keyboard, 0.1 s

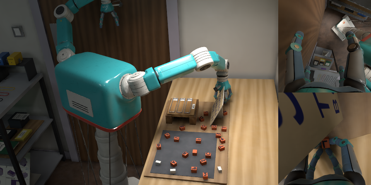R 370 1066 1677, 4 99 -11, -15 11 98, 17, tips 0 -18 123, 23 0 123, 0 13 121, -15 0 121. L -260 674 2084, 0 100 0, 75 0 -67, 126, tips 0 73 123, 73 0 123, 0 -73 123, -73 0 123. Base. Camera 1092, -5 50 87, 99 11 0

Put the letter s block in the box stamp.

R> r4 w1 x4
